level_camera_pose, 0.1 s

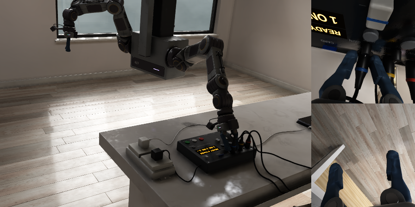R -452 408 1776, -6 99 -11, -28 9 96, 72. L 330 579 1084, 21 82 -53, 91 3 42, 19. Base. Camera 645, 3 37 93, 100 -7 0
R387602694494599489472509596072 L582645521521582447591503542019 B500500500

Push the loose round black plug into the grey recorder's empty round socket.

L582647522521582447591503542000
